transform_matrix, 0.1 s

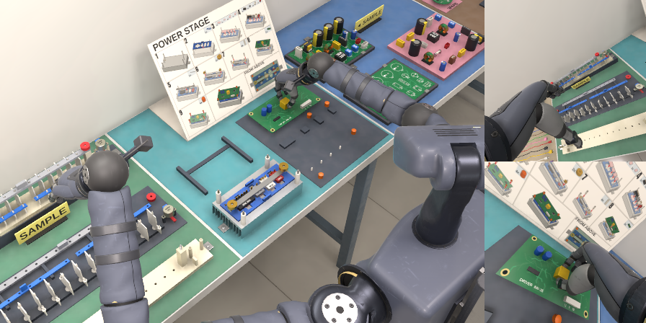R 747 -324 32, 0 0 -100, 100 3 0, 11, tips 15 28 125, 15 64 127, 7 43 74, -10 41 66, -22 39 60. L 540 420 353, 0 0 -100, -99 -17 0, 96, tips 15 12 123, 21 -106 124, 4 -106 125, -13 -107 122, -28 -104 102. Base. Camera -208 688 1333, 49 -44 -75, -65 -76 1
right matrix: -0.030 1.000 0.001 0.747 1.000 0.030 0.001 -0.324 0.001 0.001 -1.000 0.032; gripper: 0.011; thumb: 0.015 0.028 0.125; index: 0.015 0.064 0.127; middle: 0.007 0.043 0.074; ring: -0.010 0.041 0.066; little: -0.022 0.039 0.060
left matrix: 0.167 -0.986 0.000 0.540 -0.986 -0.167 0.001 0.420 -0.001 0.000 -1.000 0.353; gripper: 0.096; thumb: 0.015 0.012 0.123; index: 0.021 -0.106 0.124; middle: 0.004 -0.106 0.125; ring: -0.013 -0.107 0.122; little: -0.028 -0.104 0.102
base: 0.000 0.000 0.000

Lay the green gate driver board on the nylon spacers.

right matrix: -0.030 1.000 0.000 0.746 1.000 0.030 0.001 -0.324 0.001 0.000 -1.000 0.032; gripper: 0.000; thumb: 0.017 0.042 0.120; index: 0.018 0.048 0.121; middle: 0.007 0.043 0.071; ring: -0.010 0.041 0.064; little: -0.021 0.039 0.058
